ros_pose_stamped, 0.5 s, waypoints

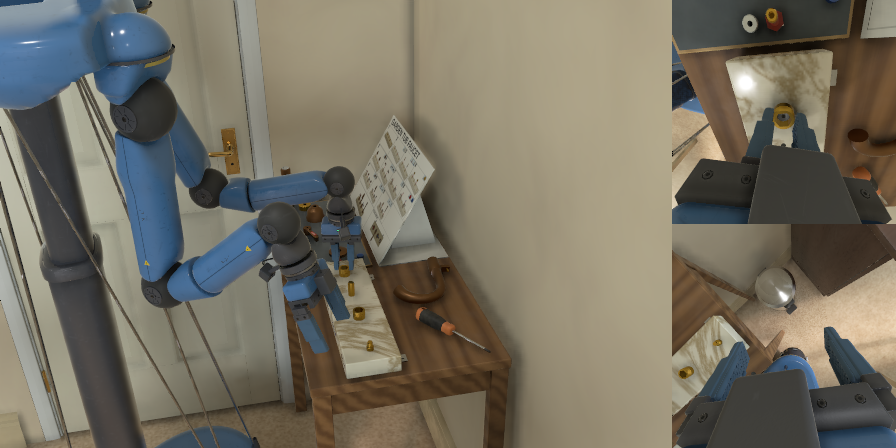R 330 -426 219, 29 -24 -93, -64 -77 0, 94. L 495 21 72, 0 0 -100, 92 -40 0, 26. Base. Camera 52 -1477 1009, 24 85 -47, 95 -30 -6
right_pose: {position: {x: 0.3304, y: -0.4259, z: 0.2193}, orientation: {x: 0.923, y: -0.334, z: 0.180, w: 0.064}}
right_gripper: {position: 0.0940}
left_pose: {position: {x: 0.4953, y: 0.0205, z: 0.0723}, orientation: {x: 0.837, y: 0.547, z: 0.000, w: 0.003}}
left_gripper: {position: 0.0259}
base: {forward: 0.0000, left: 0.0000, turn_left: 0.000}

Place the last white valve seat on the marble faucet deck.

right_pose: {position: {x: 0.3302, y: -0.4259, z: 0.2194}, orientation: {x: 0.923, y: -0.334, z: 0.181, w: 0.064}}
left_pose: {position: {x: 0.4881, y: 0.0691, z: 0.0853}, orientation: {x: 0.952, y: 0.307, z: 0.000, w: 0.003}}
left_gripper: {position: 0.0260}
